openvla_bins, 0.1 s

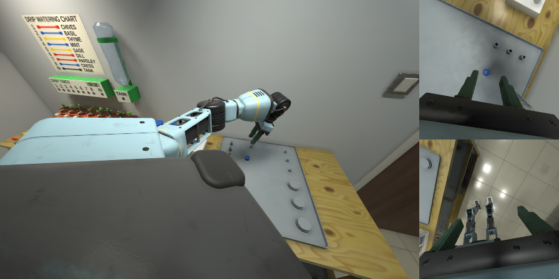R 293 290 58, 0 77 64, 41 58 -71, 110. L 218 -5 714, -34 72 61, 6 -63 77, 44. Base. Head 66 39. Camera 609, 0 -77 -63

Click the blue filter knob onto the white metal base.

128 128 128 128 128 128 255 128 141 138 128 127 126 101 128 128 128 128 128
